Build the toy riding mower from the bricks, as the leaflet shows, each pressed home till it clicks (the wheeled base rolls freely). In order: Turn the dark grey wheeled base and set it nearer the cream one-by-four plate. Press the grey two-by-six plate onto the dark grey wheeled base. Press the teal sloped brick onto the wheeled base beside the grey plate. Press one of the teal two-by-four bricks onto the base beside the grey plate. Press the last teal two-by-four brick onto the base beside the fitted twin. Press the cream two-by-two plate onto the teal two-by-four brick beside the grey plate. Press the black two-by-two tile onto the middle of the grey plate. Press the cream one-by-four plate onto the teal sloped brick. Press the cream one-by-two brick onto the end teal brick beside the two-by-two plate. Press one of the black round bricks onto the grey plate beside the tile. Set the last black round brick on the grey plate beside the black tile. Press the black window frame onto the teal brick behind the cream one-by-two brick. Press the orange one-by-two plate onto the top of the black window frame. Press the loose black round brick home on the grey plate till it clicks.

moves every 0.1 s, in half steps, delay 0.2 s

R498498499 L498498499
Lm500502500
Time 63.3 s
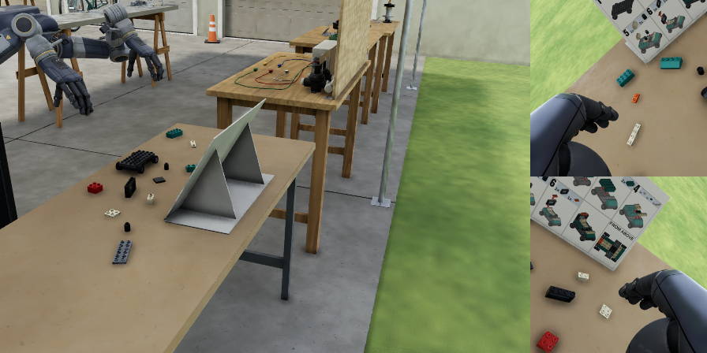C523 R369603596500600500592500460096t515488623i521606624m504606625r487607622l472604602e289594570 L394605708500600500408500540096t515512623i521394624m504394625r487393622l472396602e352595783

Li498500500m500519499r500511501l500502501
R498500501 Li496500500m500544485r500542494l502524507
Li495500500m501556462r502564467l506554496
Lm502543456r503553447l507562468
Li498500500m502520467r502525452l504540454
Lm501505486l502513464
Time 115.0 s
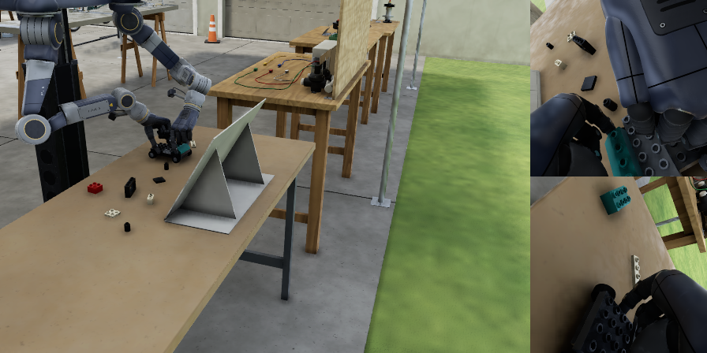C523 R416662677539590483540500592039t515509624i515582625m506545563r490542556l478542551e330628613 L433660670500600500538500592038t514490624i513418625m506455563r490457556l478458551e422613765

R500496500t500499500i500501500 L498498499t500501500i500499500
R498490499t500498500i500503500 L498494501t499502500i499498500
R498468499500502500500t500497500i500503500 L498470501t500503500i500497500e514484502
R498446491501504502500t500494500i500507500m500500502r500499501l500499501 L506446500t500506500i500494500m500501502r500501501l500501501
R503440457503512509500t500492500i500510500m500499505r500497503e499506516 L544444501500498500500t501509500i501489500m500501505r500500503l500500503
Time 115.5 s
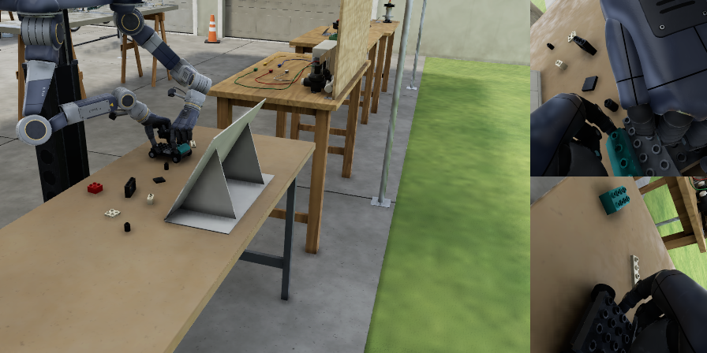C523 R417661677539591483540500592042t515507624i515584625m506545563r490542556l478542551e330628613 L433659670500600500538500592042t514493624i513416625m506455563r490457556l478458551e422613766

R506446416508520515500t500494500i500508500m500500506r500498506l501498505e493504510 L585456503500496500500t500506500i501493500m500502507r500501504l500502505
R509462388511530520500m500500506l501499504e491500502 L613474501500494500500m500501507r500503505l500501503
R508476377514536523500m500500506l501498504e496498493 L621490499500492500500t500499500m500500506r500502506l501502505
R507482373518540524500m500499505r500500502l501498503 L625496502500490500500
R507484373520540523500r500500502 L625498502500490500500r500499503l501501503
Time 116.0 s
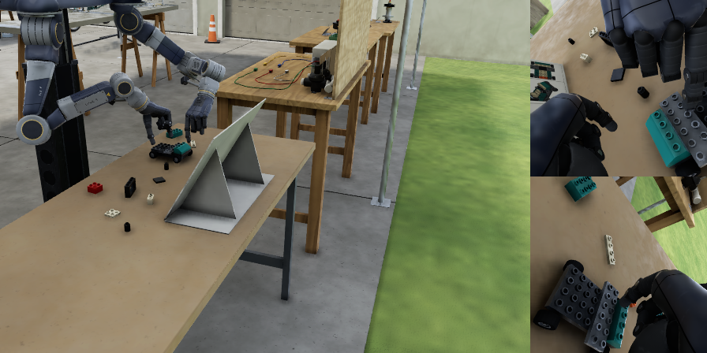C523 R418648662527595483553500585055t515499624i515594625m506544569r490540561l479540555e329629616 L449647670500600500536500593054t514501624i514407625m506457570r490458560l478460555e431605763

R507484373519538520500r500500502l500500502 L621502501500492500500m500500501r500500502e537460446
R508484377518534518500r500500502 L610512502501494498500l500500501e533460439
R506486397513524512500r500500502 L577528502501496498500e517478449
R504490426508514507500l500501501 L539542503501496498500
R499494462504508501500 L513532504
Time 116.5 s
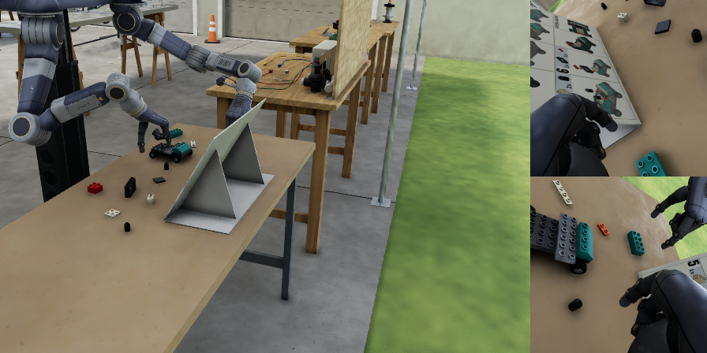C523 R420644628503600496579500561055t515499624i515594625m506543574r490540564l479538558e330625607 L483648671499600500529500596053t514499624i514407625m506456574r490460565l479461559e441595750

Rl500500501
R498500501
R499500502
hold
hold
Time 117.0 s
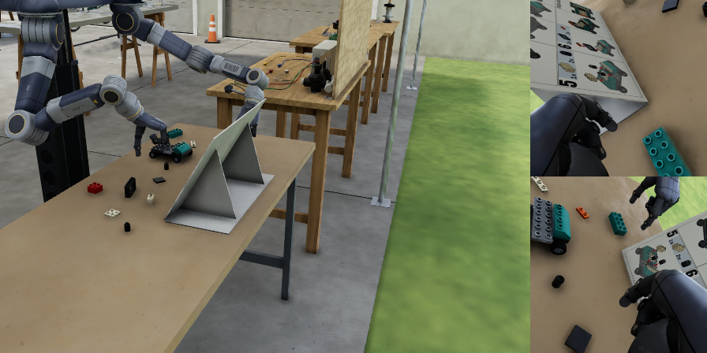C523 R420642618500600500583500555055t515499624i515594625m506543574r490540566l478539559e330623604 L488654671500600500527500596053t514499624i514407625m506456574r490460566l478461559e441595746

hold
R499502502 L496500499
hold
hold
hold
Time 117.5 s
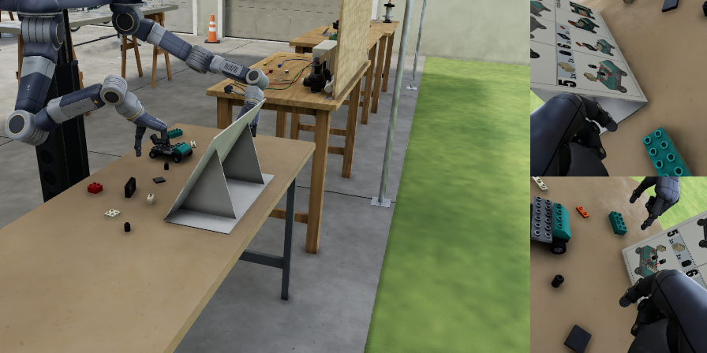C523 R420643618500600500583500555055t515499624i515594625m506543574r490540566l478539559e331623604 L488654671500600500527500596053t514499624i514407625m506456574r490460566l478461559e441595746

L481498509
L464502514
L464526514498500499500
R498498501 L472552510
L484558506
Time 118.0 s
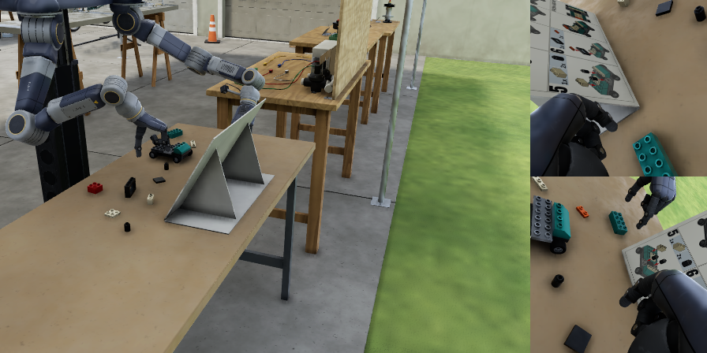C523 R420643618500600500583500555055t515499624i515594625m506543574r490540566l478539559e331623604 L483655672500600500527500596053t514499624i514407625m506456574r490460566l478461559e440598749

L495546503
L500524500
L498508501
hold
L498498501
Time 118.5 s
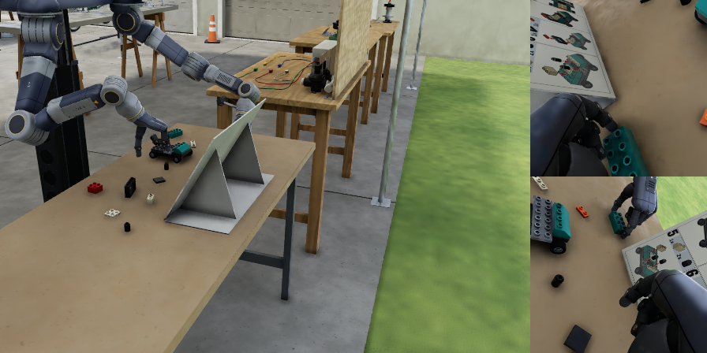C523 R420643618500600500583500555055t515499624i515594625m506543574r490540566l478539559e331623604 L481667673500600500527500596053t514499624i514407625m506456574r490460566l478461559e436603749

hold
hold
hold
L499496502e506490500
hold
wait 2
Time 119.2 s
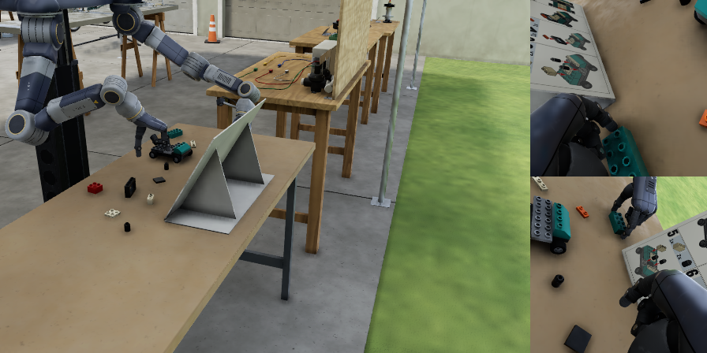C523 R420643618500600500583500555055t515499624i515594625m506543574r490540566l478539559e331623604 L481666673500600500527500596053t514499624i514407625m506456574r490460566l478461559e436603750

Lt501494500i501507500
L498498499
Lt500494500i500507500
Lt500494500i500506500
Lt500495500i500507500
Lt500495500
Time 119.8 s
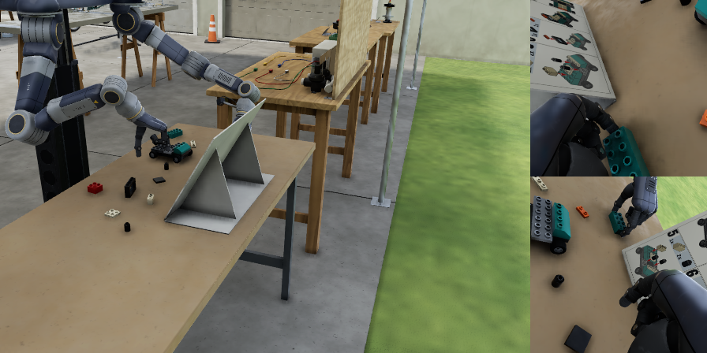C523 R420643618500600500583500555055t515499624i515594625m506543574r490540566l478539559e331623604 L481666673500600500527500596044t515494624i515414625m506456574r490460566l478461559e436602750

Lt500495500i500505500
Lt500486500i501513500m500500497r500500498l501500498
Lt501478498i502521498r500500497
Lt501477497i502522497m500500497l501499497
Lt502477497i502523496m500500497r500500497
Lm500500497r500500497l501499497
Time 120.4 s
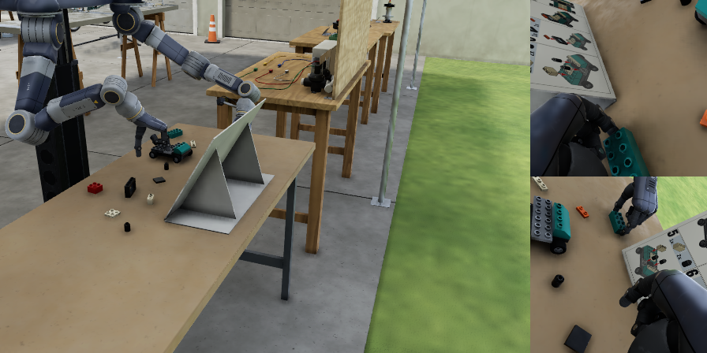C523 R420643618500600500583500555055t515499624i515594625m506543574r490540566l478539559e331623604 L481666673500600500527500596039t515491624i515418625m506456572r490460564l479461558e436602750

Lm500500497
Li502522497m500500497r500500497l500500498
Lm500500497l500500498
hold
L498496501t501477497m500500497r500499497l500499498
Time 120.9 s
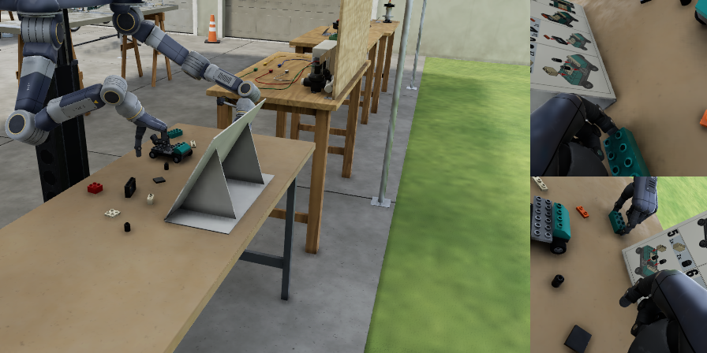C523 R420643618500600500583500555055t515499624i515594625m506543574r490540566l478539559e331623604 L481666673500600500527500596039t515491624i515418625m506456568r490460560l479460554e436602750

L498480501
L498466501
L498472501m500499498r500499499l500499499
L498488501
hold
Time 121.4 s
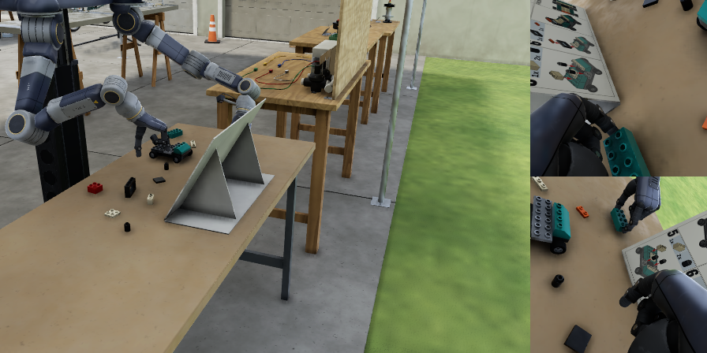C523 R420643618500600500583500555055t515499624i515594625m506543574r490540566l478539559e331623604 L481663673500600500527500596039t515491624i515418625m506456564r490459557l478459552e437602751

Lr499498499
B499501500
B494508500
B485519500
B477530500
